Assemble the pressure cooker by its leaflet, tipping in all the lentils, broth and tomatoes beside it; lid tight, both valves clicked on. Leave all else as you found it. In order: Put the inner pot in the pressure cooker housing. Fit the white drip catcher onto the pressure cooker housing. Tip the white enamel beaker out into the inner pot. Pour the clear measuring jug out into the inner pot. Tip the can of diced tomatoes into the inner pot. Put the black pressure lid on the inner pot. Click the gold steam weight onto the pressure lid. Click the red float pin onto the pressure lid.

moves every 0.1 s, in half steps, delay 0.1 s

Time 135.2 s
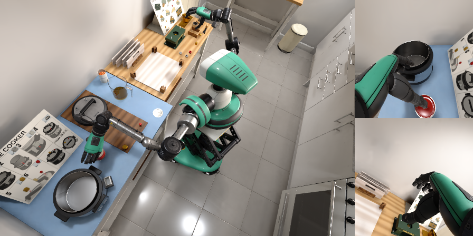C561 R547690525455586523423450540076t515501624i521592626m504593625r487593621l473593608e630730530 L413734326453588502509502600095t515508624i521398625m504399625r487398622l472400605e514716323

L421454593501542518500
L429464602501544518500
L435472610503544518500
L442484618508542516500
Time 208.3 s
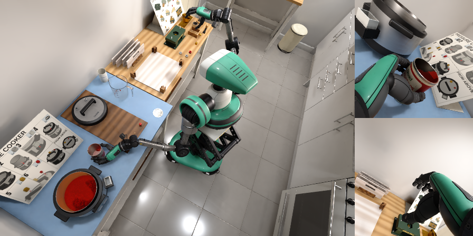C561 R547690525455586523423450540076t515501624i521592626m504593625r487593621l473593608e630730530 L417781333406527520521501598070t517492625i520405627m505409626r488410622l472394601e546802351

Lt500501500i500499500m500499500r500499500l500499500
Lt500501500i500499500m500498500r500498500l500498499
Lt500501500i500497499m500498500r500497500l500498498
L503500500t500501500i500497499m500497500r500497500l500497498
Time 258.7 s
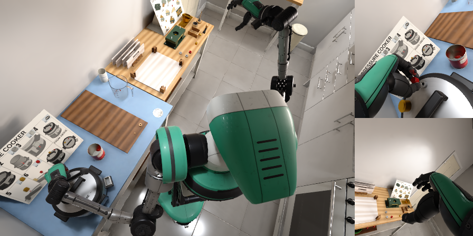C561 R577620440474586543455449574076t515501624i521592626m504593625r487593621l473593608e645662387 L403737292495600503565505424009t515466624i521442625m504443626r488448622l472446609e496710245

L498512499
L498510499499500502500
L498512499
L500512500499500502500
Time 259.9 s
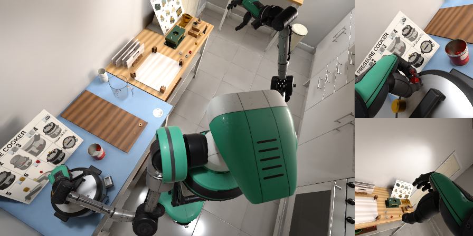C561 R577620441474586543455449574076t515501624i521592626m504593625r487593621l473593608e645662387 L403744292493600502565506424008t515466624i521442625m504443626r488448622l472446609e498711247

L501516498t501483494i499510496m500507497
L501518498t501482494
L500520497498500499500
L500522497
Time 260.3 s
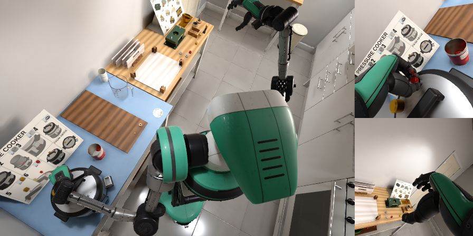C561 R578621441474586543456449574076t515501624i521592626m504593625r487593621l473593608e645662387 L403745292492600502565506424008t514466624i520442625m503443625r488448622l472446609e498712247

L500528497
L496502499500500500500t502481493i500509497
L497502498500500497500
hold
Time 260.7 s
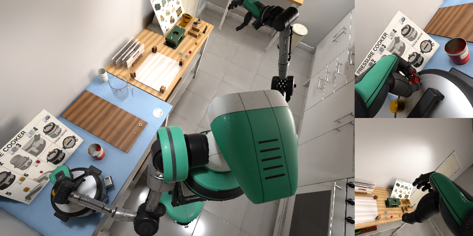C561 R578621440474586543455449574076t515501624i521592626m504593625r487593621l473593608e645662387 L403745292492600502564506424008t515466624i521442625m503444625r488448622l472446609e498712247

hold
hold
hold
L500502497t501484495i499508497m501506498
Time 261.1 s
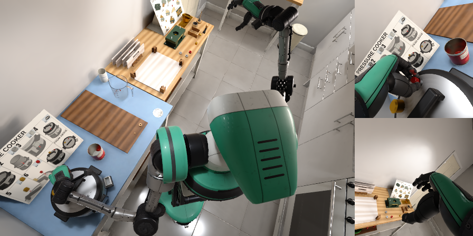C561 R578620441474586543455449574076t515501624i521592626m504593625r487593621l473593608e645662387 L403745292493600502564506424008t515465624i521442625m503443625r488448622l472446609e498712247

L501500498t500493498i500503499m500502499
Lt500501500i500499500m500500499
L501496498t500501500m500499500r500499500l500499500
L500478500t500502500i500499500m500498500r500497500l500497500
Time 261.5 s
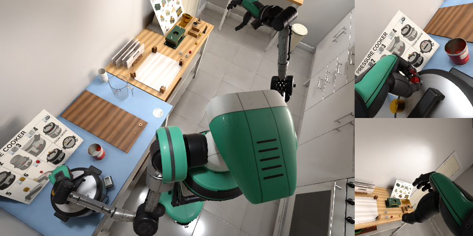C561 R577620440474586543455449574076t515501624i521592626m504593625r487593621l473593608e645662387 L403745292493600502565506424011t515467624i521440625m503442625r488448622l472446609e498712247

L496462502t500502500i500498500m500498500r500496500l500496500
L484464513t500504500i500496500m500496500r500494500l500494500
L474480523t500507500i500492500m500491500r500488500l500490500
L479502519i500494500r500491500
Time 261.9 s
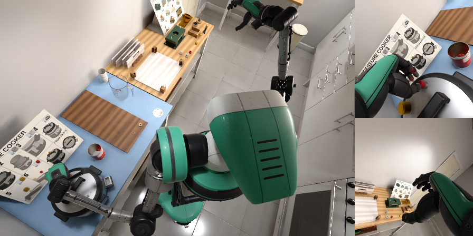C561 R578620440474586543455449574076t515501624i521592626m504593625r487593621l473593608e645662387 L400738294493600502565506424020t515471624i521435625m503437625r488441621l472439609e493710246

L491520508r500491500l500491500
L499526502t500501500r500495500l500494500
L503526500
L501526498m501500500
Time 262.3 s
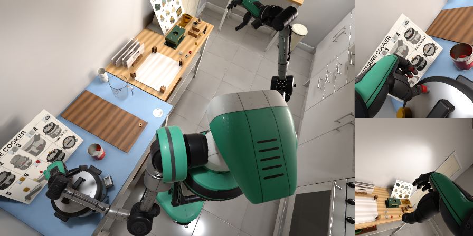C561 R578620440474586543456449574076t515501624i521592626m504593625r487593621l473593608e645662387 L399741295493600501565506424027t514474624i521432625m503432625r488432621l472430609e492711247

hold
Lt503502501
Lt503503501
L496522499t503506502i500497500m500497500r500497500l500496500
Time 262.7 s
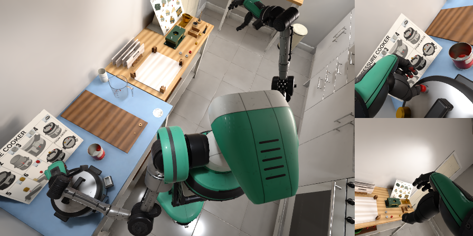C561 R578621440474586543456449574076t515501624i521592626m504593625r487593621l473593608e645662387 L399741295493600501565505424027t514473623i521432625m504432625r488431621l472430609e492710247

L497510500t504513501i500491500m500491500r500491500l500491500
L498496499t504521501i500486500m500486500r500487500l500486500
L498478499t504529500i500483500m500483500r500485500l500484499
L500454497t500522499i500483500m500483500r500483500l500484497
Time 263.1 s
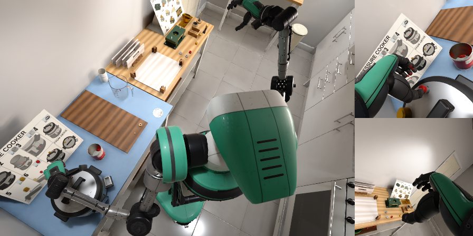C561 R577620440474586543455450574076t515501624i521592626m504593625r487593621l473593608e645662387 L398738295494600501565505424068t517497625i521415626m504415625r487416622l472412609e492710247

L504428488t498509500i500488500m500488500r500487500
L507406475t498501500
L508392461
L509394443t500498500e482482493
